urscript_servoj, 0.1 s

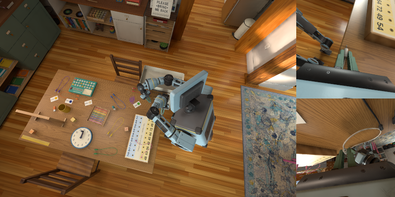R joints 110 8 -84 55 -60 105 68, 496 -24 87, -67 21 -71, -30 -95 0, 11. L joints 124 -14 -120 91 -66 99 28, 311 18 17, -22 67 -71, 95 32 0, 12. Torso joints 331. Base. Camera 346 414 1417, 13 -32 -94, -89 -45 4
servoj([1.9280, 0.1434, -1.4738, 0.9554, -1.0545, 1.8408, 1.1929]) # right
rq_move(229) # right
servoj([2.1667, -0.2525, -2.0919, 1.5835, -1.1458, 1.7234, 0.4949]) # left
rq_move(228) # left
set_torso([0.331])
set_base([0.000, 0.000, 0.0000])

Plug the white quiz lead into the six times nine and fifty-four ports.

servoj([1.9281, 0.1438, -1.4739, 0.9564, -1.0545, 1.8406, 1.1934]) # right
rq_move(255) # right
servoj([2.2276, -0.2147, -2.0350, 1.6490, -1.1147, 1.7411, 0.5140]) # left
rq_move(255) # left
